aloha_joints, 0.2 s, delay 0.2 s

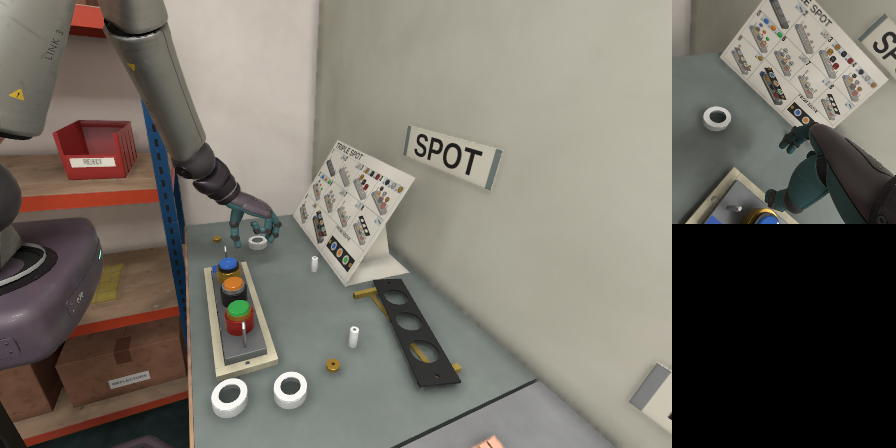R joints 1 32 36 128 65 -32 -55, 432 193 105, 1 0 -100, 99 15 1, 62, tips 15 8 124, 24 85 125, 7 85 125, -10 40 66, -21 39 60. Torso joints 702. Base. Camera 320 -479 472, 40 81 -43, 91 -40 7
[0.010, 0.561, 0.635, 2.242, 1.127, -0.553, -0.953, 0.64, 0.015, 0.008, 0.124, 0.024, 0.085, 0.125, 0.007, 0.085, 0.125, -0.010, 0.040, 0.066, -0.021, 0.039, 0.060, 0.702, 0.000, 0.000, 0.000]

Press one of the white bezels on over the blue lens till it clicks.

[-0.222, 0.777, 0.625, 1.977, 1.275, -0.678, -1.054, 0.64, 0.015, 0.008, 0.124, 0.024, 0.085, 0.125, 0.007, 0.085, 0.125, -0.010, 0.040, 0.066, -0.022, 0.040, 0.059, 0.702, 0.000, 0.000, 0.000]
